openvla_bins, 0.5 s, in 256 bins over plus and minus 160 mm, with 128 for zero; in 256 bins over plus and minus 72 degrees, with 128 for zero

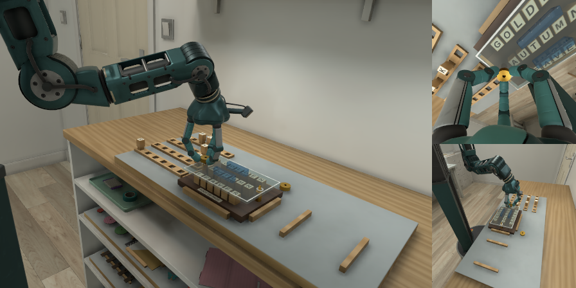R -25 31 766, -7 93 37, -47 30 -83, 22, tips 0 -19 152, 17 10 152, -17 10 152. Base. Camera 402, 6 -93 -37

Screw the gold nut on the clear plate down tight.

128 128 128 129 111 121 49 128 121 130 135 132 131 119 133 131 128 128 128
